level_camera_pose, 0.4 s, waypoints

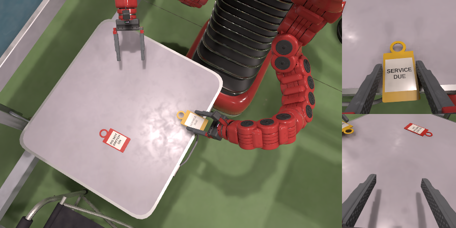R -155 941 459, 3 56 -83, -100 0 -4, 80. L 85 982 221, -66 67 34, 46 0 89, 59. Camera 1612, 0 97 24, 100 0 0
R461735365503556417400500496080 L521746305434567534546500589059

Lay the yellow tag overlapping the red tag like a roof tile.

L483741300431567528538500593050
